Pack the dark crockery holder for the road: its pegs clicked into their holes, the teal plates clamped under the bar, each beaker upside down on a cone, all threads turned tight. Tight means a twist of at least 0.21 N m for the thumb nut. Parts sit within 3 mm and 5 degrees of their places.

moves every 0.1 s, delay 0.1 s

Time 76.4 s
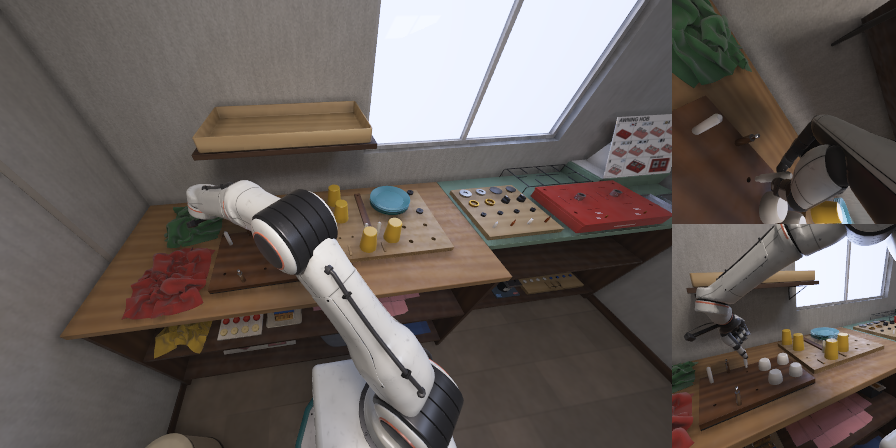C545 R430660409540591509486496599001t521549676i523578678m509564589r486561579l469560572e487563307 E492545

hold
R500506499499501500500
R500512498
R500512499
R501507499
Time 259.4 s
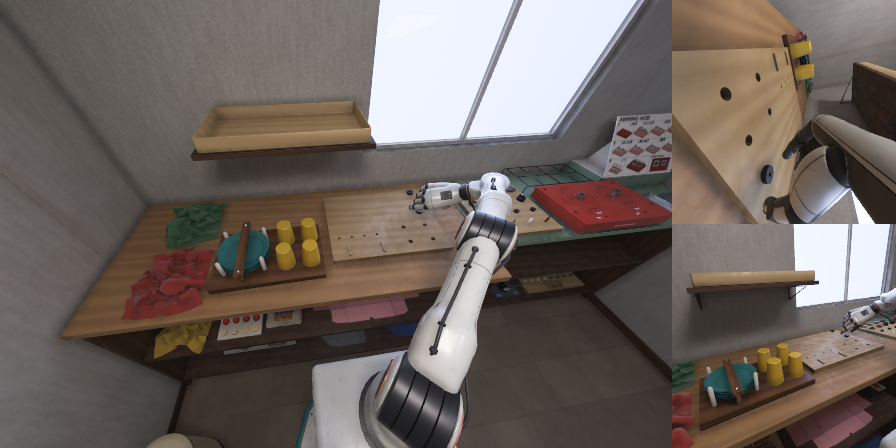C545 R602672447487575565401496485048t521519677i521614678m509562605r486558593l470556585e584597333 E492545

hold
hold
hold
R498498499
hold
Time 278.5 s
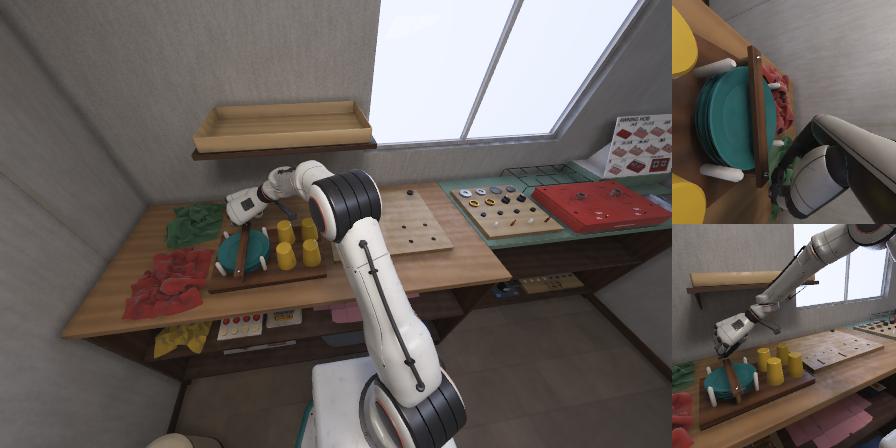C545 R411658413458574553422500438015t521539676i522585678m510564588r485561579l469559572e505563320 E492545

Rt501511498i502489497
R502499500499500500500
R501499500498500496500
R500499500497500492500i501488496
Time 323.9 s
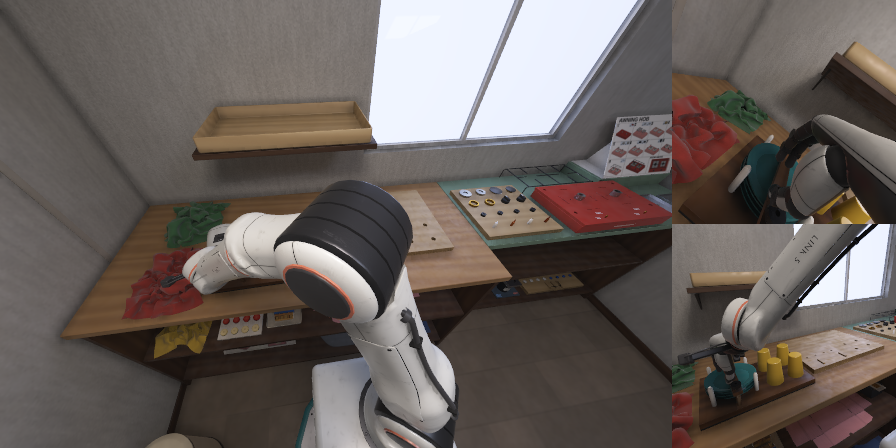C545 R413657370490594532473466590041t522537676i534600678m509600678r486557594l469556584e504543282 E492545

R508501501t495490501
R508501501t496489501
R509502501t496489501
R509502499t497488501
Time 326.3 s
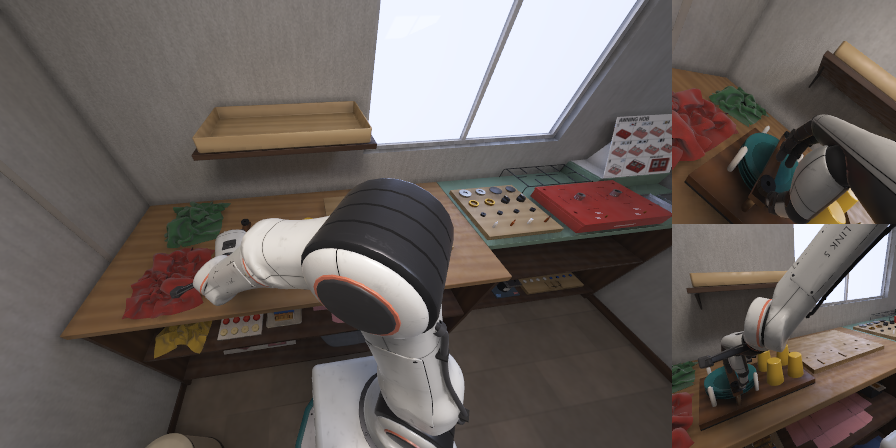C545 R421657363491594532472466590052t521527677i534600678m509600678r486557594l469556584e510540278 E492545

R495498498t506510499
R494498498t506511499
R493498499t505512499
R493498500t504513498
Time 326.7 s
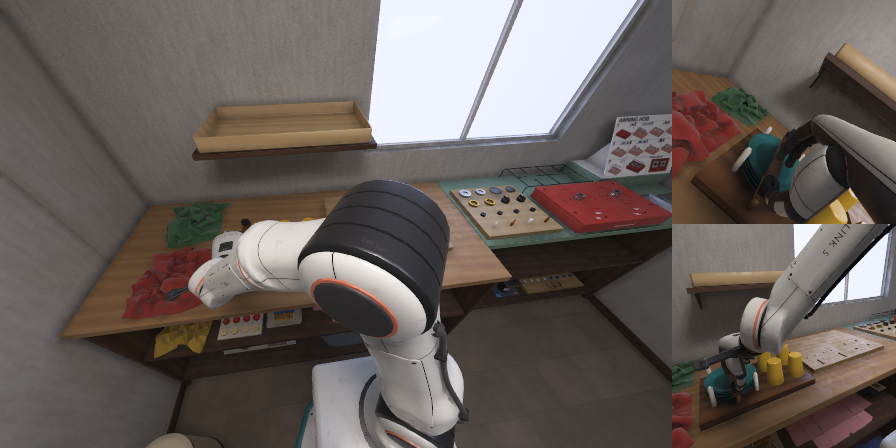C545 R419657362491594532472467590051t523528677i534600678m509600678r486557594l469556584e509540278 E492545

R494499500t503513498
R495499501t501513498
R496499503t499512498
R496499504t497510498
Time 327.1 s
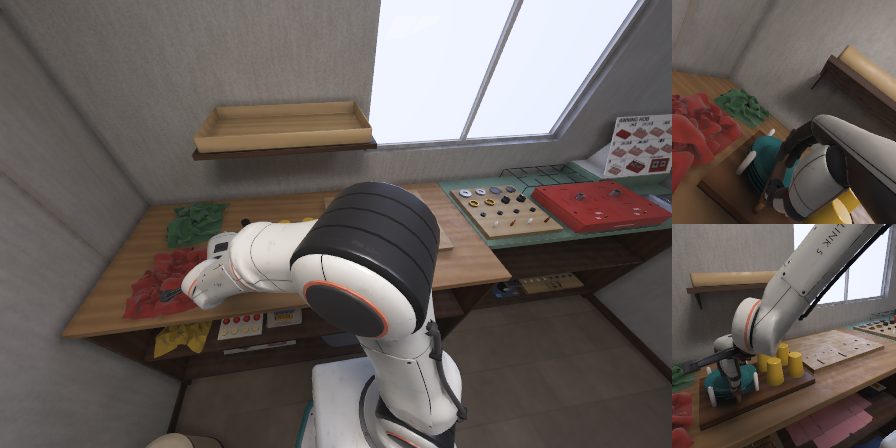C545 R416657361491594532472467590046t527533677i534600678m509600678r486557594l469556584e508541278 E492545

R496500504t496509498
R497500504t495506499
R497500504t494504499
R497501505t494502500
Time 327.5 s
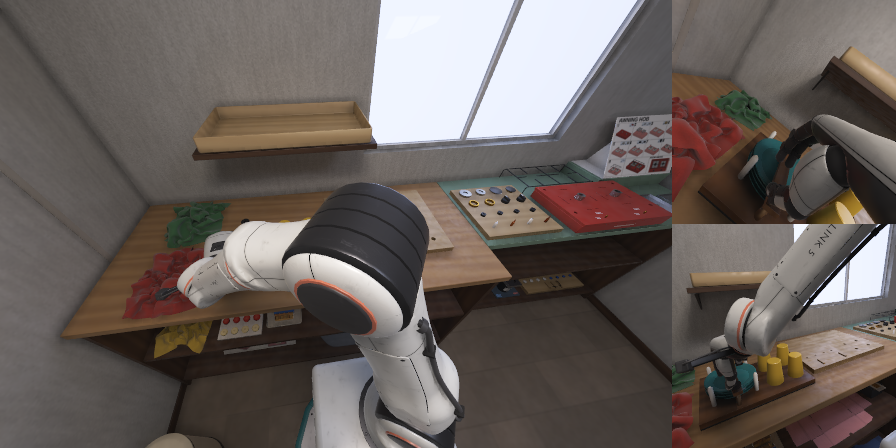C545 R414657362491594532472467590040t526539676i534600678m509600678r486557594l469556584e506542279 E492545

R499501505t494500500
R500501506t494498500
R501501507t494497500
R501502507t494496500
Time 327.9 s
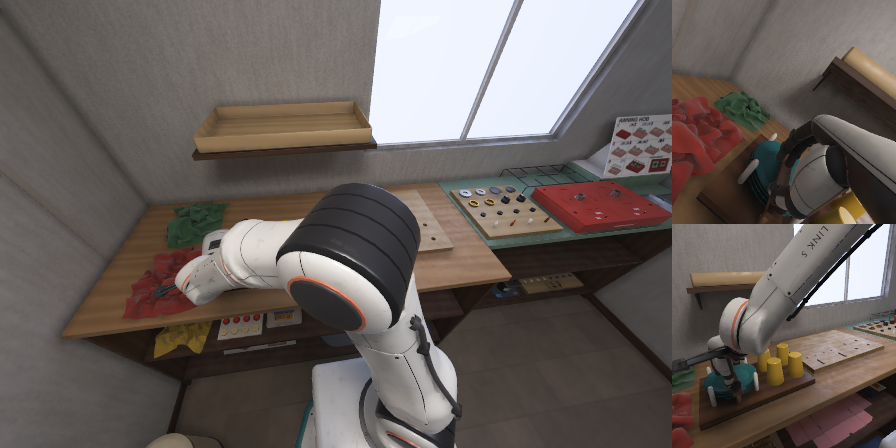C545 R412657364490594532472467590040t523539676i534600678m509600678r486557594l469556584e505542280 E492545

R502502507t494496500
R502502507
R502502507t493497501
R504502506
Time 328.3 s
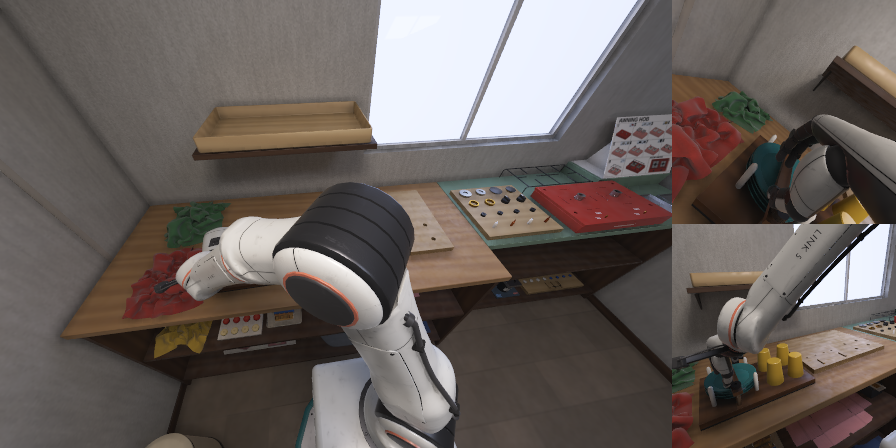C545 R411657366490594532473467590044t523535676i534600678m509600678r486557594l469556584e504543281 E492545

R506502506t493498500
R507502505t492497500
R508501505
R508501505t491494500
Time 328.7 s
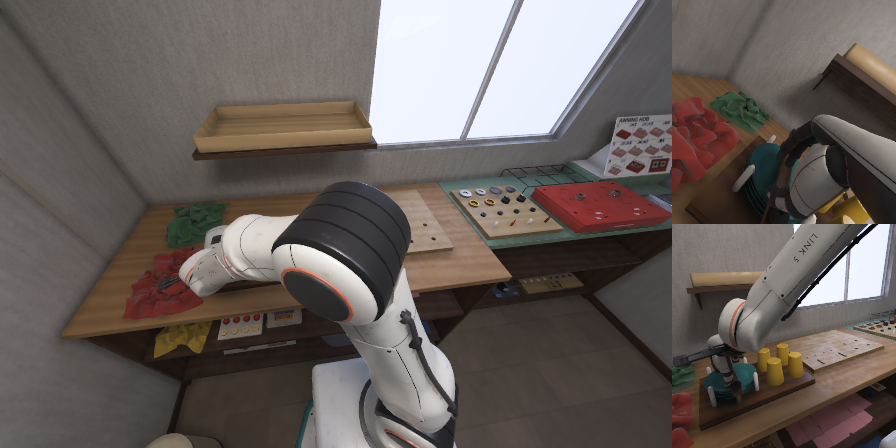C545 R412657368490594532473466590042t523537676i534600678m509600678r486557594l469556584e504543281 E492545

R507501504t492492500
R507501503t493491500
R507501502
R508502500t496490501
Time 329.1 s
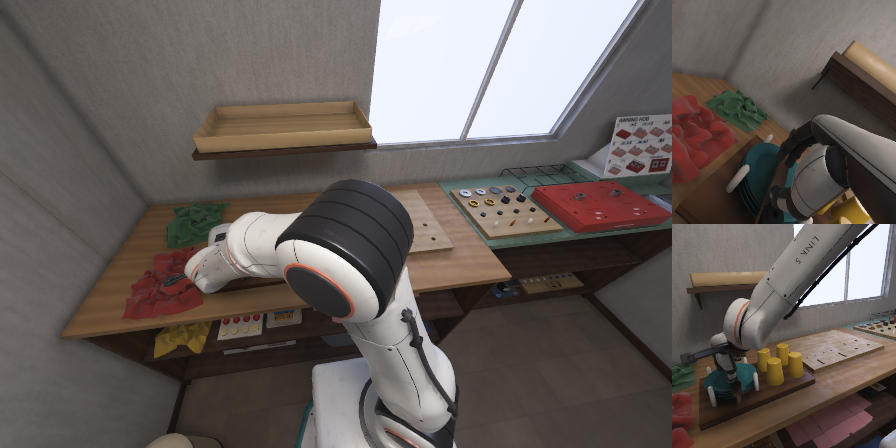C545 R414657371490594532473466590042t519537676i534600678m509600678r486557594l469556584e504543282 E492545

R509502499t497490501
R509502499t499489501
R509502498
R508502498t500488502
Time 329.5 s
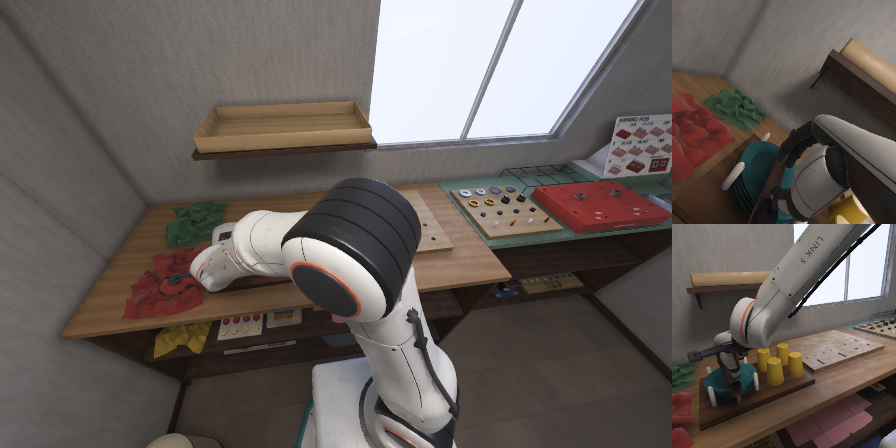C545 R416657371490594533473466590043t517536676i534600678m509600678r486557594l469556584e505542282 E492545

R508502498t501488502
R507502497t502488502
R507502494t503489501
R506502493t503489501
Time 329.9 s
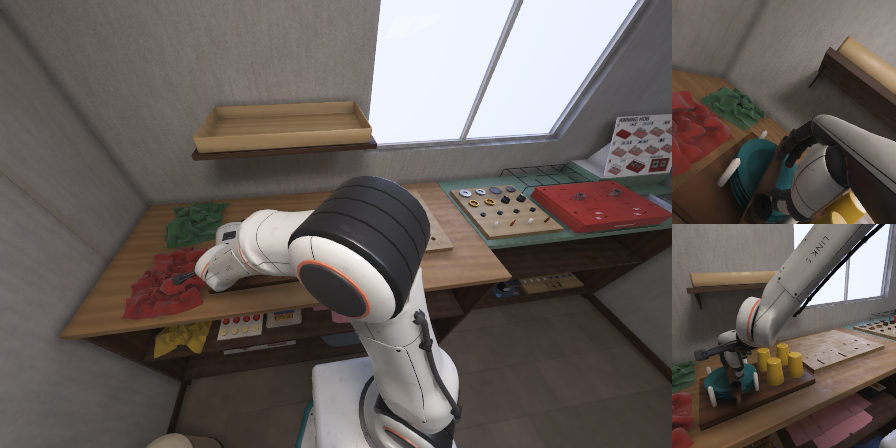C545 R419657371490594533472466590045t518533676i534600678m509600678r486557594l469556584e507542281 E492545

R505501493t504489501
R504501493t505490501
R504501493t506491501
R504500493t507493501
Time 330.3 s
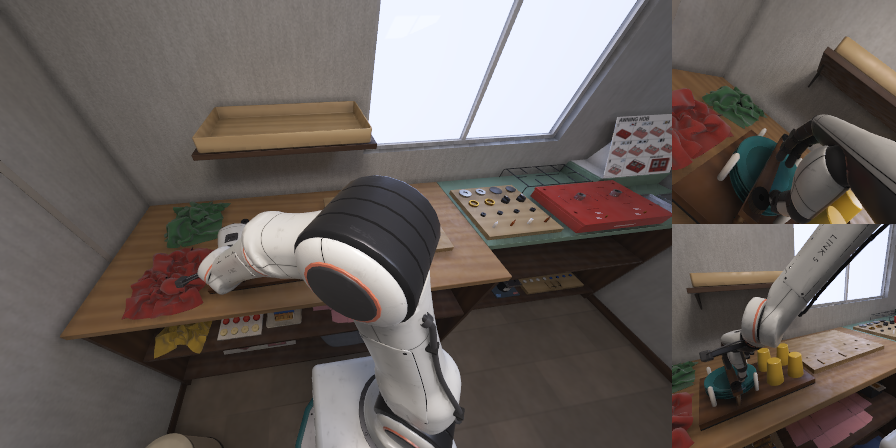C545 R421657370491594533472466590049t518530677i534600678m509600678r486557594l469556584e508541280 E492545

R503500492t507494501
R501499492t507497501
R500499492t508499501
R500499492t508501501
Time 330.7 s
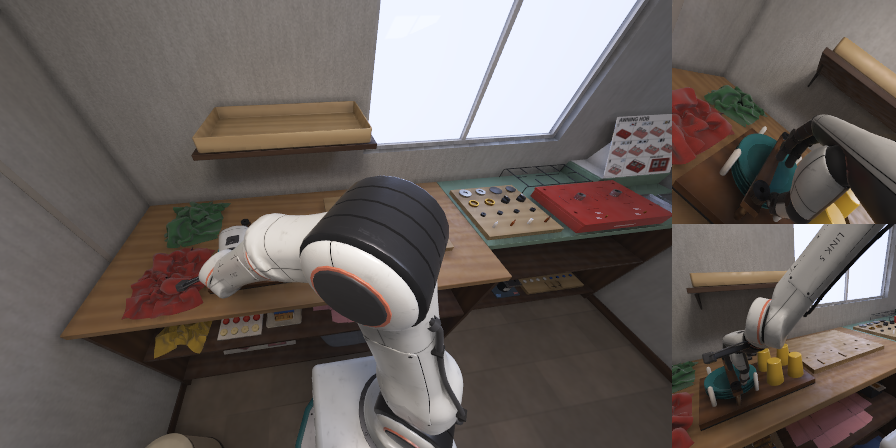C545 R422657368491594533472466590053t519526677i534600678m509600678r486557594l469556584e510540279 E492545

R499499493t508502500
R498499493t508504500
R498499493t508505499
R497498494t508506499
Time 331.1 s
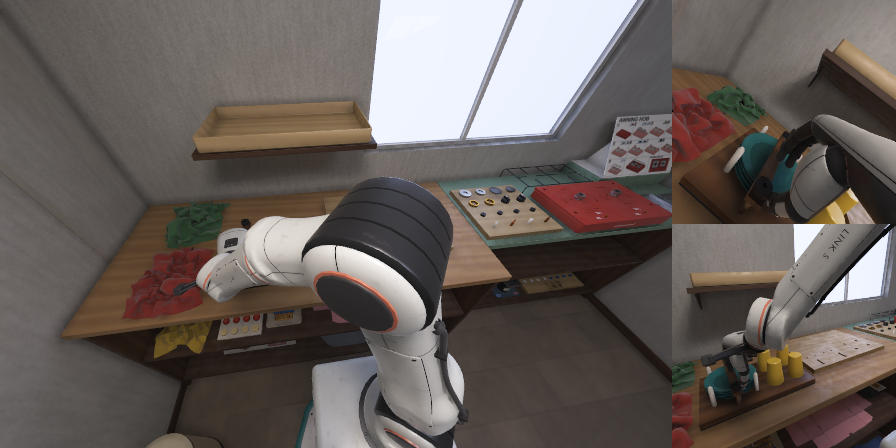C545 R422657365491594533472466590053t520526678i534600678m509600678r486557594l469556584e510540278 E492545

R496498495t507507499
R495498496t506508499
R494498496t506510499
R494498497t505511499
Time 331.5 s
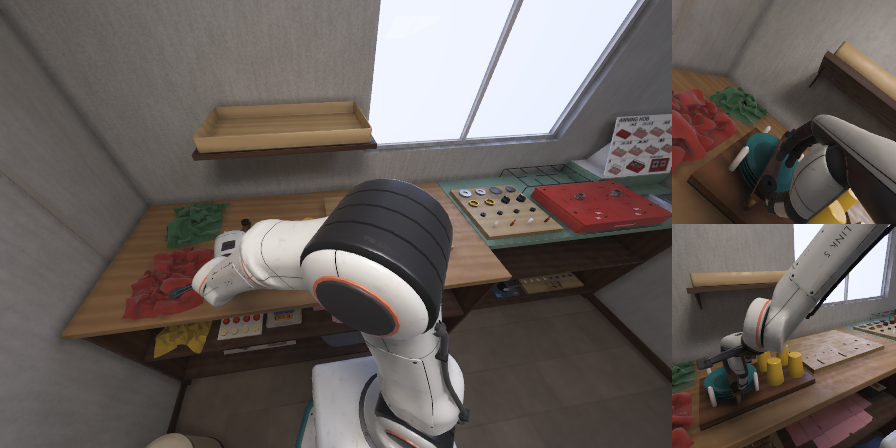C545 R420657363491594532472466590052t522527677i534600678m509600678r486557594l469556584e510540278 E492545

R495498497t505512499
R495498499t504512499
R494499501t503512498
R494499502t502512498
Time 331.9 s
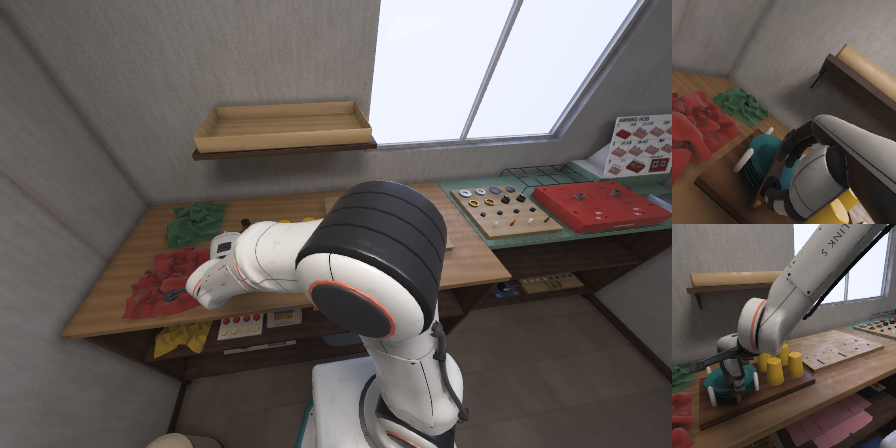C545 R418657361491594532472467590049t525529677i534600678m509600678r486557594l469556584e509540278 E492545

R495499502t500513498
R495499503t498512498
R495500503t497510498
R496500503t496508498
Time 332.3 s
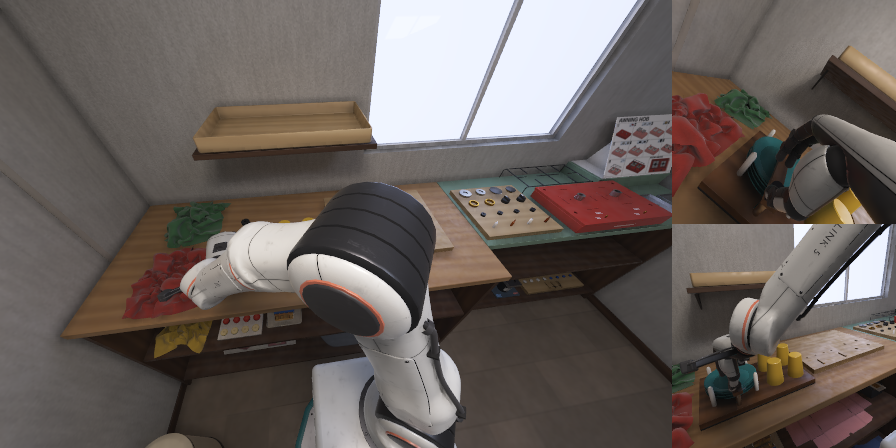C545 R415657361491594532472467590044t527535677i534600678m509600678r486557594l469556584e507541278 E492545

R498500504t495505499
R498500505t495503499
R498501506t494502500
R499501506t494501500
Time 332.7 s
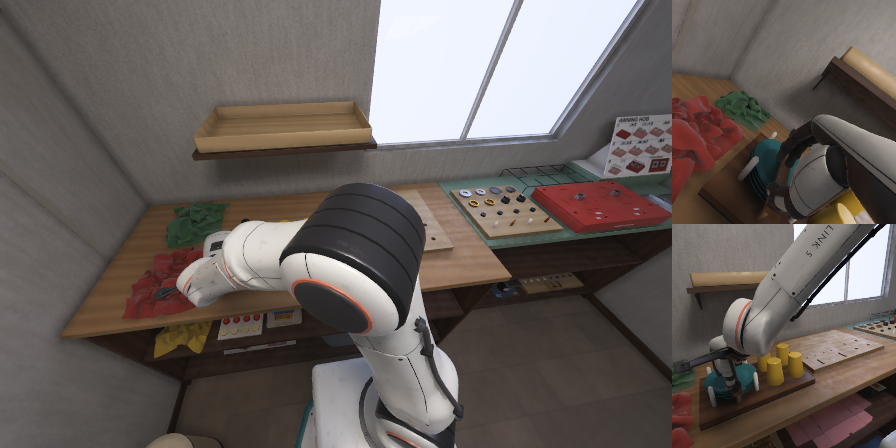C545 R413657362490594532472467590040t525538676i534600678m509600678r486557594l469556584e505542279 E492545

R499501506t494499500
R499502506t494497500
R501502506t494497500
R503502506t495497500
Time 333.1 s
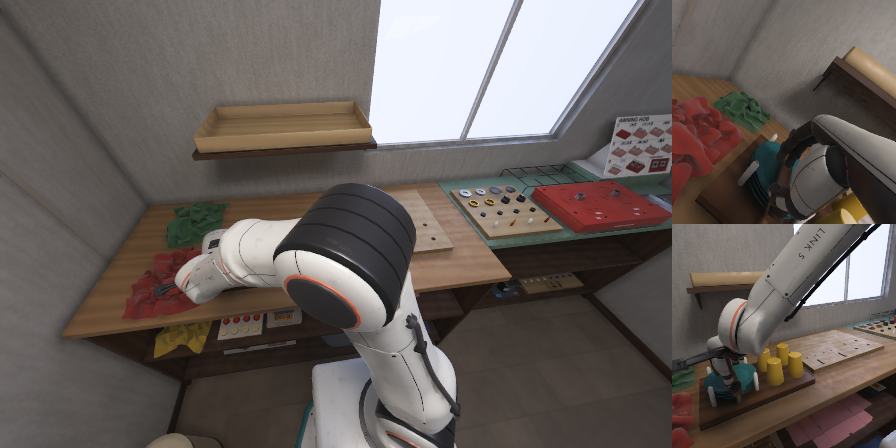C545 R412657365490594532472467590041t522538676i534600678m509600678r486557594l469556584e504543280 E492545

R504502506t495497501
R504502507t494496501
R505502507
R505501507t493496500
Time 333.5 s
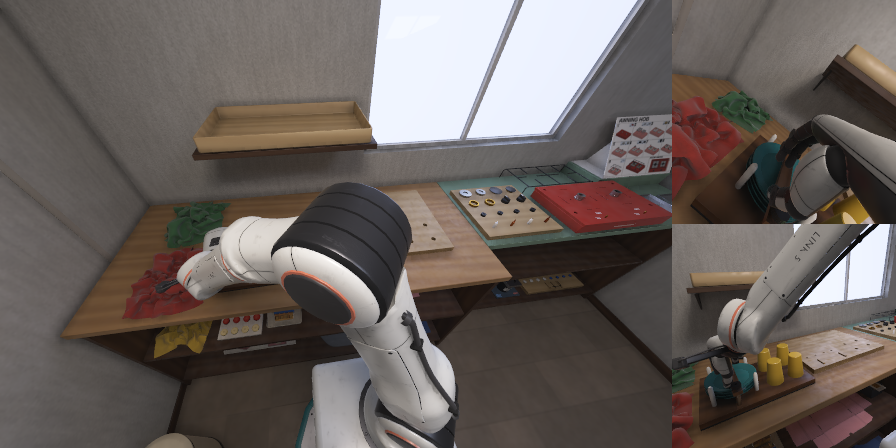C545 R412657367490594532473467590043t523536677i534600678m509600678r486557594l469556584e503543281 E492545

R505501506t492495500
R506501505
R508501503t492494500
R509501502
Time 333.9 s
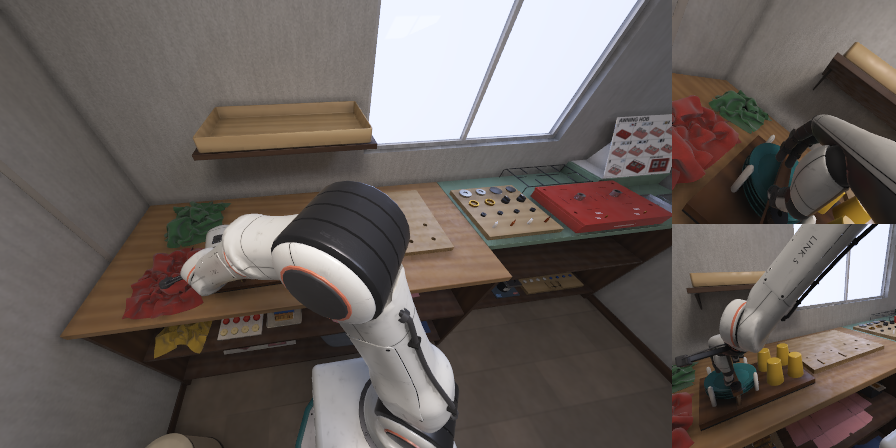C545 R412658369490594532473466590043t522536677i534600678m509600678r486557594l469556584e503543282 E492545

R508502502t493492500
R508502502
R508502501t495490500
R509502501t496489501
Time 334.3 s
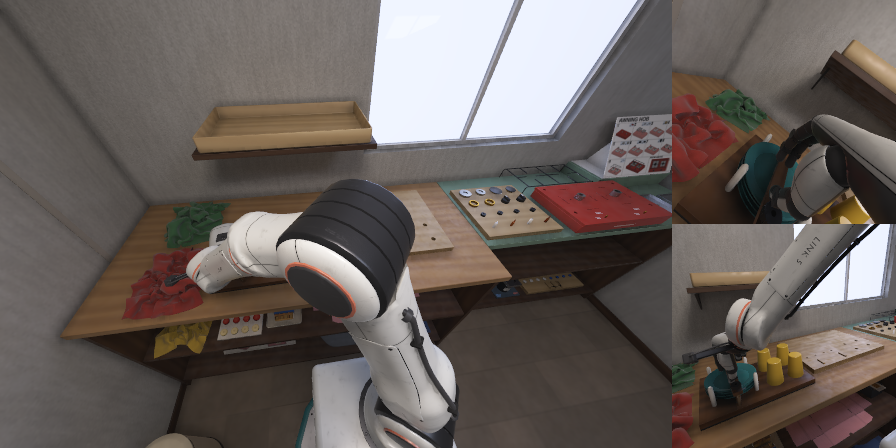C545 R414658371490594532473466590042t519537676i534600678m509600678r486557594l469556584e504543282 E492545

R509502500t497489501
R508502498t498489501
R507502497t500489501
R507502496t501489501
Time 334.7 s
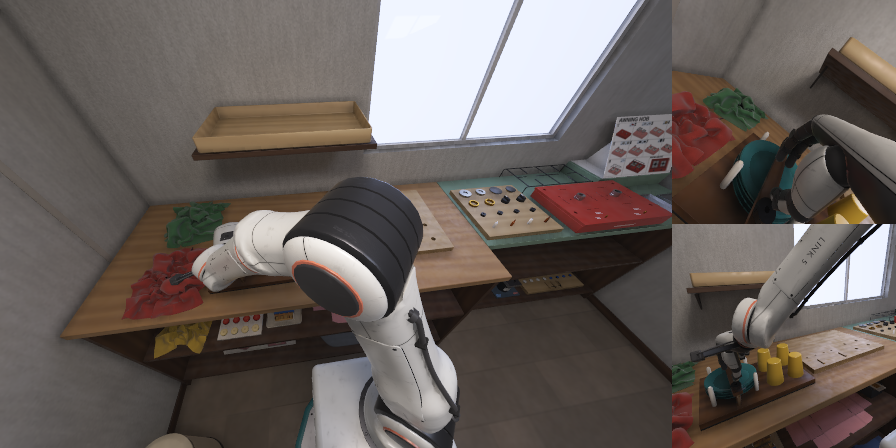C545 R417657372490594532472466590044t517535676i534600678m509600678r486557594l469556584e506542282 E492545

R508502495t502489502
R507501495t503489502
R507501495t504489502
R506501494t505490501
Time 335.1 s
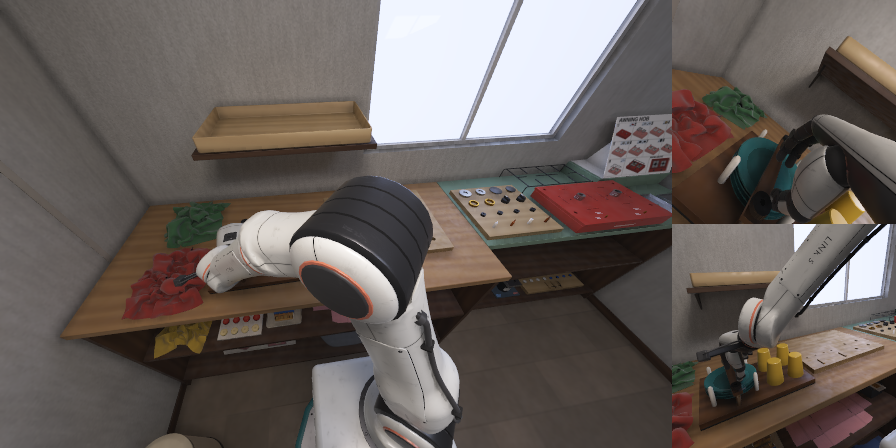C545 R419657371491594533472466590046t516532676i534600678m509600678r486557594l469556584e507542281 E492545

R504501493t506492501
R503501493t506493501
R502500492t507495501
R502500492t507496501
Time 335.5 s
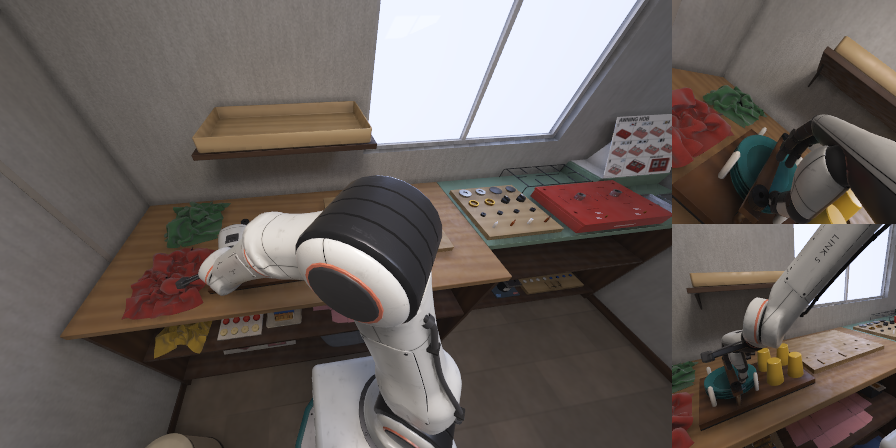C545 R421658369491594533472466590050t518529677i534600678m509600678r486557594l469556584e509541280 E492545

R502500492t508498501
R501499492t509499500
R500499492t509501500
R498499493t509502500
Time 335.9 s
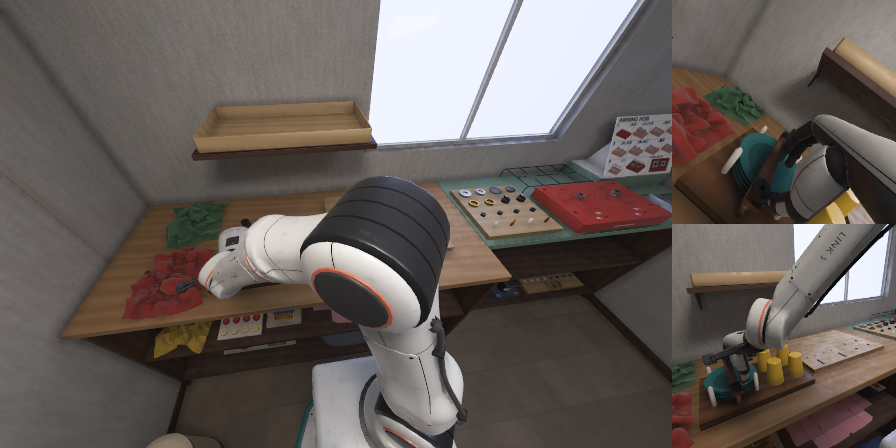C545 R422658367491594533472466590051t519527677i534600678m509600678r486557594l469556584e510540279 E492545

R497499494t508503500
R496499494t508505500
R496498493t508506500
R496498494t509507499
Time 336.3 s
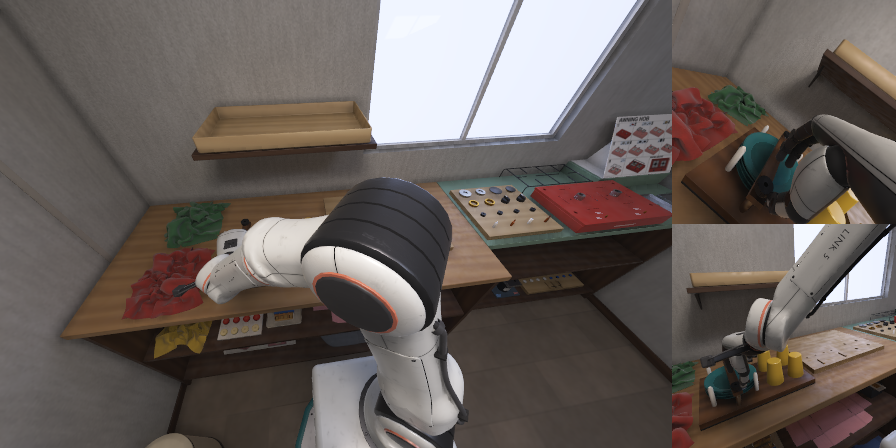C545 R421658364491594533472466590052t520527677i534600678m509600678r486557594l469556584e510540278 E492545

R496498495t508509499
R495499497t506510499
R494498498t504510499
R494498499t503511498
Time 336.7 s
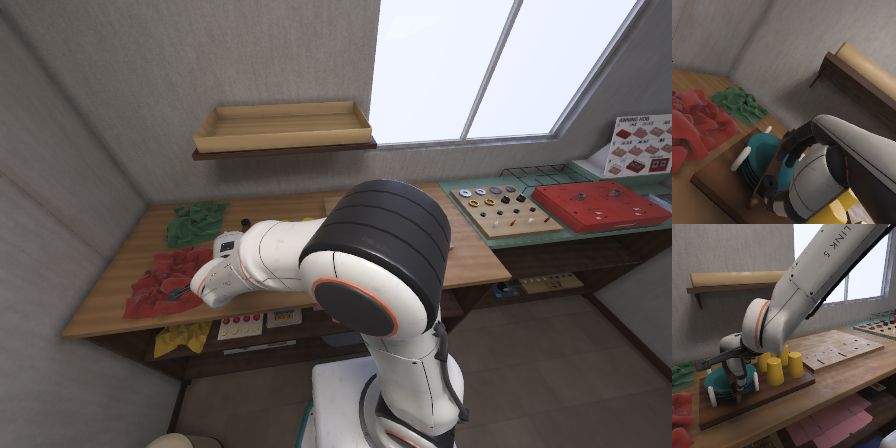C545 R420658362491594532472466590051t525527677i534600678m509600678r486557594l469556584e509540278 E492545

R494499500t502512498
R495499500t501512498
R495499500t500513498
R495499502t499512498
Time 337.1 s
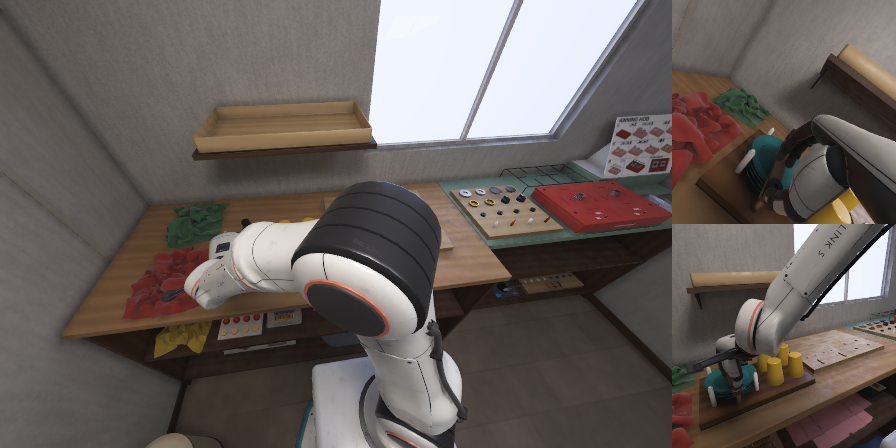C545 R417657361491594532472467590048t526530677i534600678m509600678r486557594l469556584e508541278 E492545

R495499503t498510498
R496499504t497509499
R497501504t496506499
R497501505t495505499
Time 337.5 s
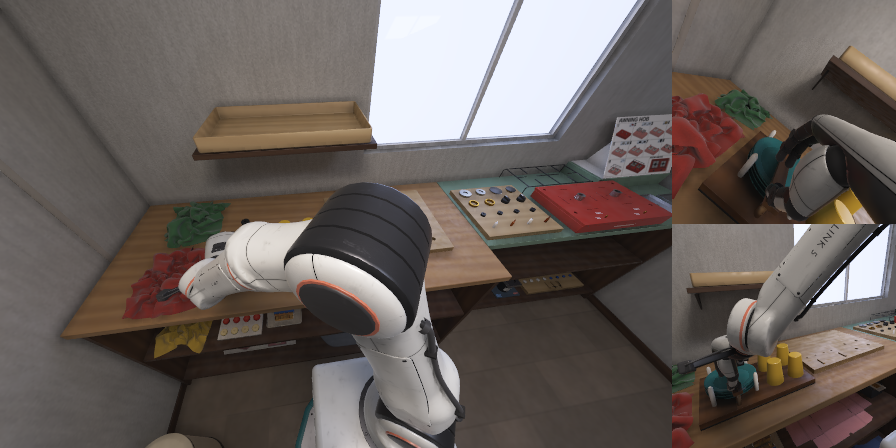C545 R415657361491594532472467590043t526536676i534600678m509600678r486557594l469556584e506541278 E492545

R497501505t494504499
R498501505t494502500
R500501506t494501500
R501501507t495499500
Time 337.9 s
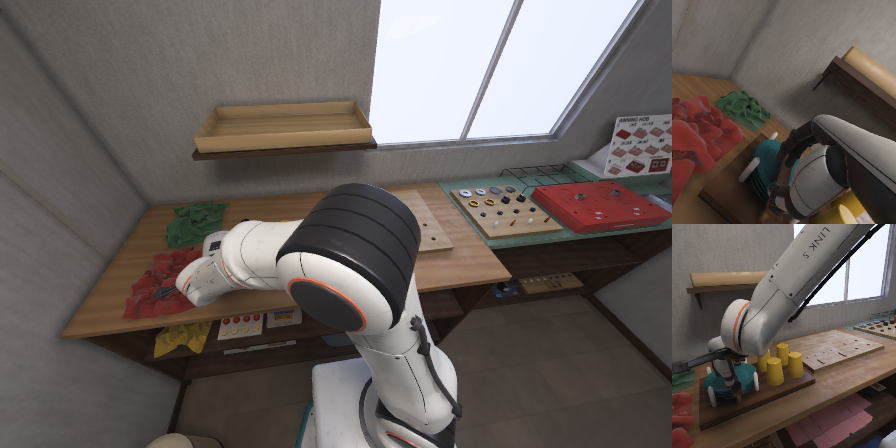C545 R413657363490594532472467590040t524539676i534600678m509600678r486557594l469556584e505542279 E492545

R501502507t494498500
R501502507t494497500
R502502507t494497500
R502502506t493497500
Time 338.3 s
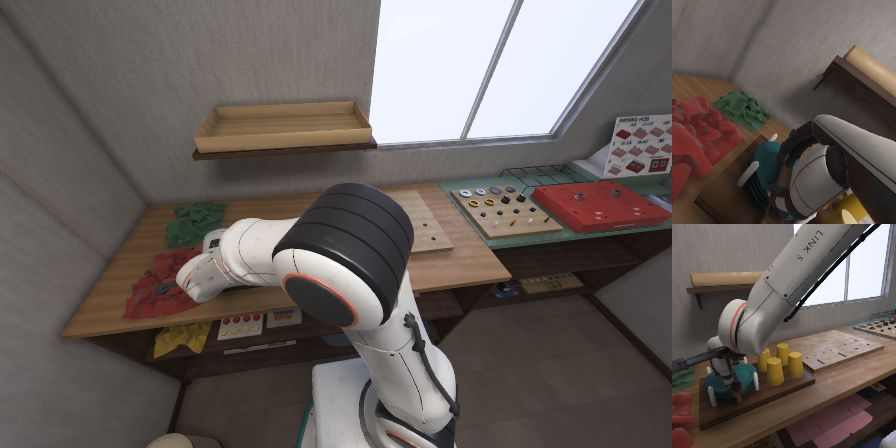C545 R412658365490594532473467590042t523537676i534600678m509600678r486557594l469556584e504543280 E492545

R503501506t493497500
R505501506t493496500
R507501506
R508501505t492496500
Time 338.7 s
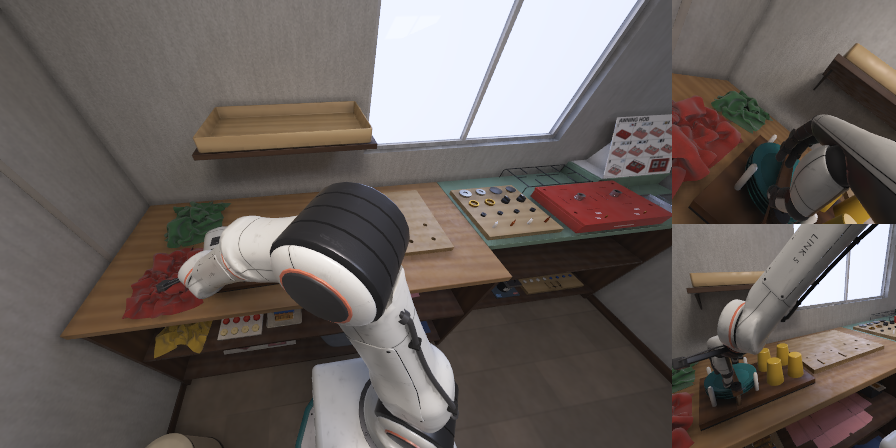C545 R412658368490594532473467590043t523535676i534600678m509600678r486557594l469556584e503543281 E492545

R508501505t491495500
R507501504t491493501
R506501503t493492501
R507501502t495491501
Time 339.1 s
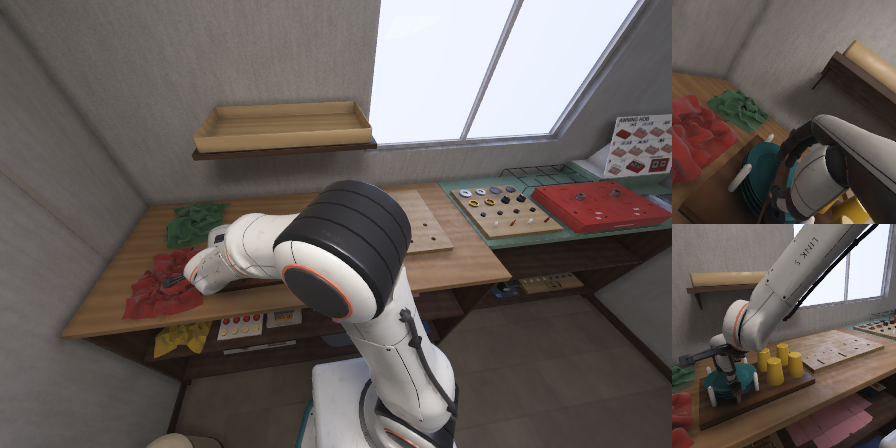C545 R413658370490594532473466590041t519537676i534600678m509600678r486557594l469556584e504543282 E492545

R508502501t496491501
R509502500t497490501
R509502499t498489501
R509502499t499489501
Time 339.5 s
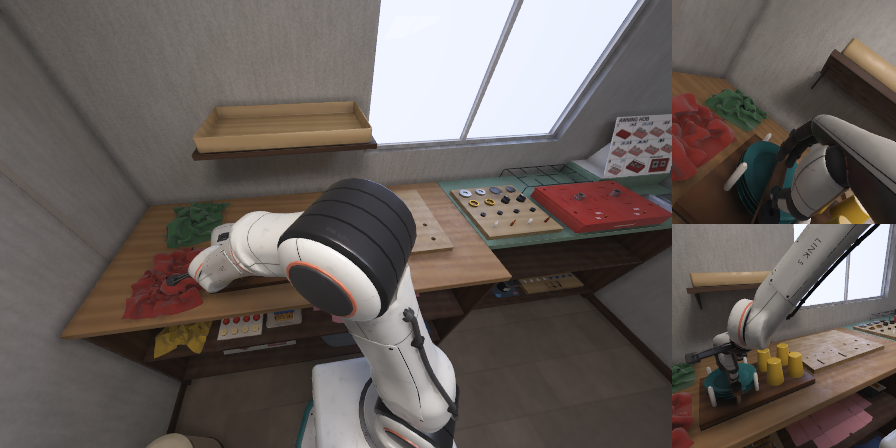C545 R415658371490594532473466590042t518536676i534600678m509600678r486557594l469556584e505543282 E492545

R508502498t500488501
R508502498t500488501
R508502497t501488501
R507501495t501488501
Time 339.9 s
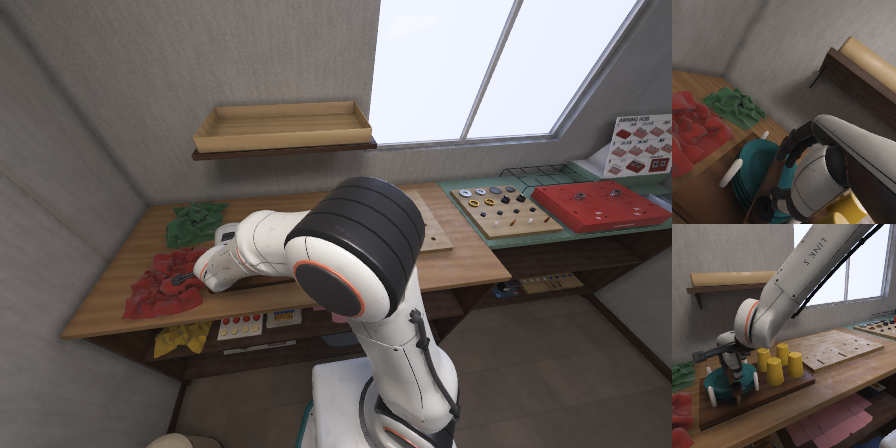C545 R418658372490594533472466590044t518535676i534600678m509600678r486557594l469556584e506542282 E492545

R506501494t502489501
R505501493t503489501
R505501493t504490502
R505501492t505490502
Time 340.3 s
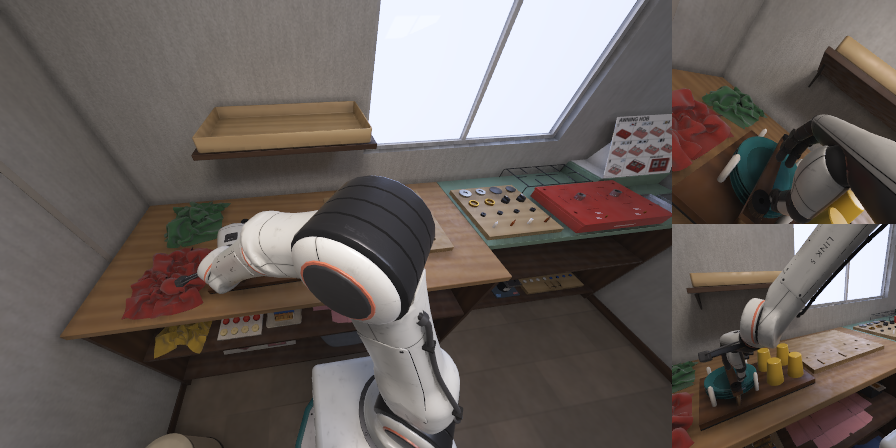C545 R420658370490594533472466590047t517532676i534600678m509600678r486557594l469556584e508541281 E492545

R505501493t506491501
R504501493t506493501
R502501492t506494501
R500500491
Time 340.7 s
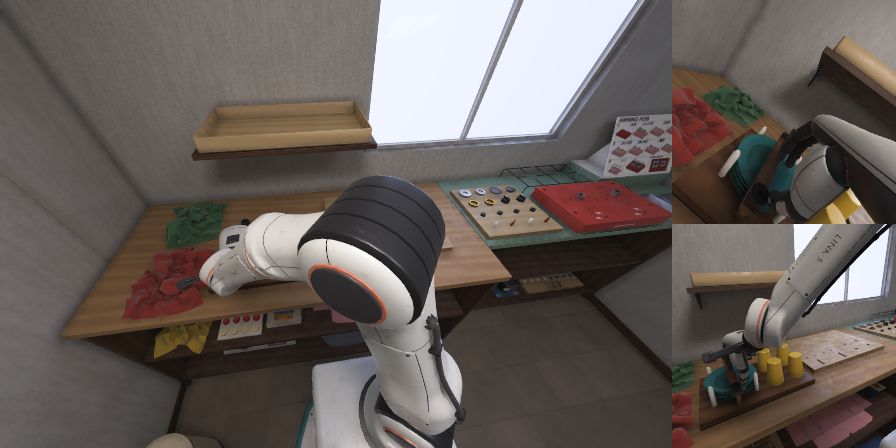C545 R422658369491594533472466590049t519530677i534600678m509600678r486557594l469556584e509541280 E492545

R500500491t507495501
R499500491t507495500
R499500491t508496500
R498499492t509497500
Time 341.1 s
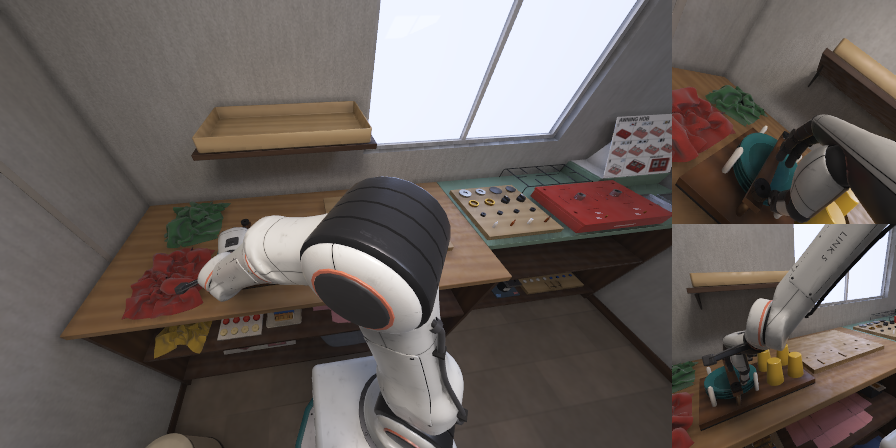C545 R422658366491594533472466590049t518530677i534600678m509600678r486557594l469556584e510540278 E492545

R497499494t507502500
R496499495t507504500
R496499496t505506500
R496498496t504508500
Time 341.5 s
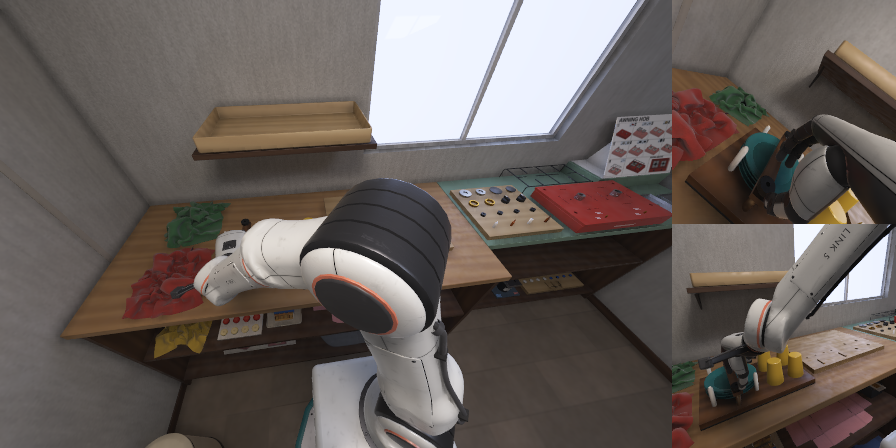C545 R421658363491594532472466590054t523524677i534600678m509600678r486557594l469556584e510540278 E492545

R495498496t504509499
R495498496t504510499
R495499497t504511499
Rt502511499
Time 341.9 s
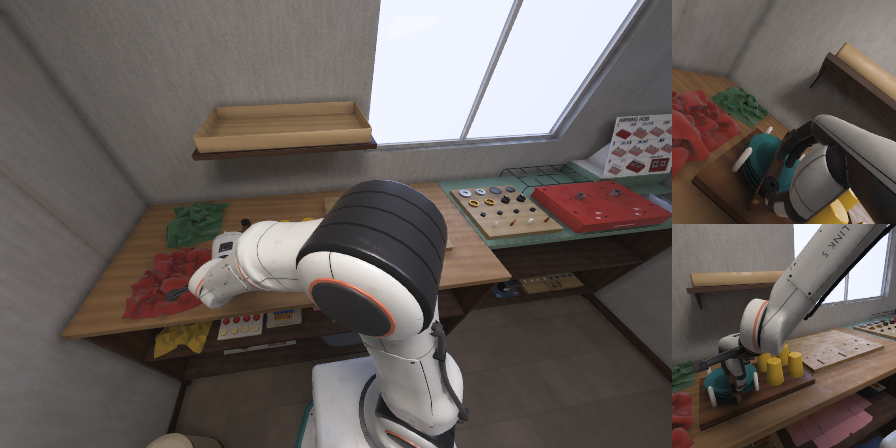C545 R419658362491594532472466590051t524527677i534600678m509600678r486557594l469556584e509540278 E492545

hold
Rt502510499
Rt501510498
R501496501i500501501
R501488500t501510498
